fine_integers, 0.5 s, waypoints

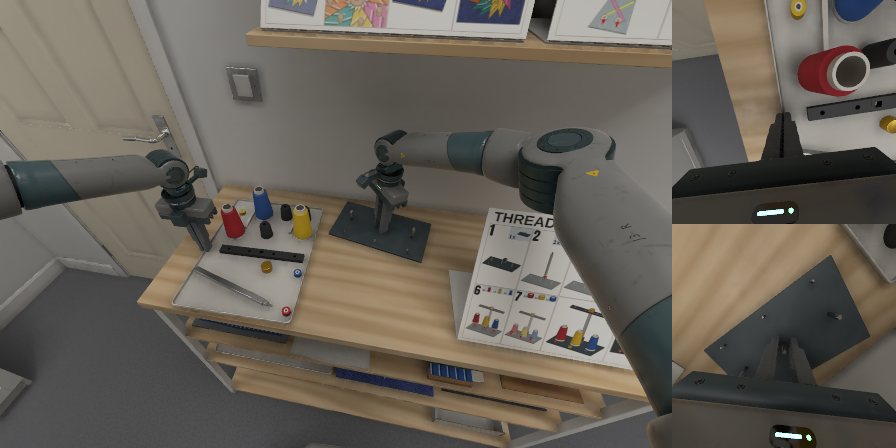R 741 -62 27, 0 0 -100, 87 50 0, 20. L 614 432 19, 0 0 -100, -6 -100 0, 3. Base. Head 6 45. Camera 137 11 630, 70 7 -71, 10 -99 0
74052,-6204,2665,-15722,-27164,19,1965,61358,43226,1877,31399,-939,2,269,0,0,0,1042,7857

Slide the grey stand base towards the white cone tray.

74283,-6185,2744,-23688,-20577,43,1965,61395,43143,1832,31403,-954,-27,0,0,-5,-2,1038,7850
